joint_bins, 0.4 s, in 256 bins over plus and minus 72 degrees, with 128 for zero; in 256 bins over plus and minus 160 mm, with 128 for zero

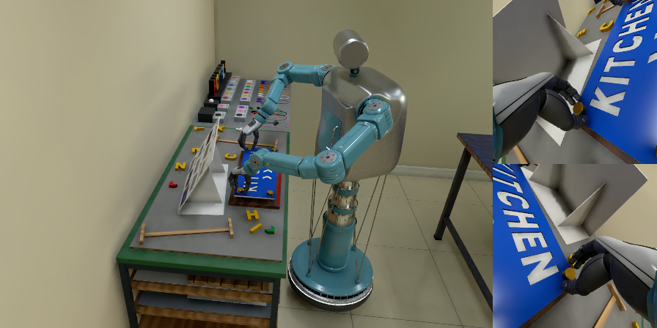R joints 73 68 -99 124 28 -49 68, 435 -259 900, 3 0 -100, 98 22 3, 38, tips 15 19 125, 24 72 126, 7 73 126. L joints 71 36 -84 85 71 -42 -1, 548 114 898, 2 -2 -100, -64 76 -3, 35, tips 15 -22 124, 24 -71 125, 6 -71 125. Torso joints 352. Base. Camera 811 1461 1820, -18 -85 -50, -98 19 2

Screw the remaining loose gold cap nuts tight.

155 129 101 112 192 165 37 95 128 128 128 128 128 128 128 127 128 120 125 134 143 77 105 201 93 128 128 128 128 128 128 128 128 128 127 128 128 128
